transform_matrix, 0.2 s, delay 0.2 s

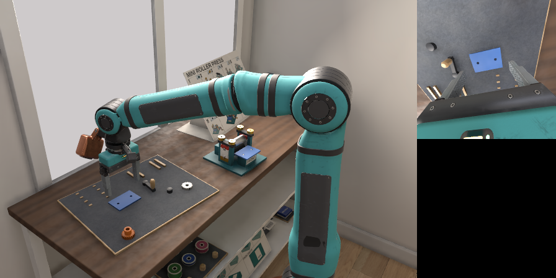R 633 24 73, 0 0 -100, 30 96 0, 96. Camera 32 795 740, 34 -81 -47, -92 -39 2
matrix: -0.955 0.296 -0.003 0.633 0.296 0.955 -0.002 0.024 0.003 -0.003 -1.000 0.073; gripper: 0.096

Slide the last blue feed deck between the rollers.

matrix: -0.953 0.304 -0.004 0.634 0.304 0.953 -0.002 0.024 0.003 -0.003 -1.000 0.032
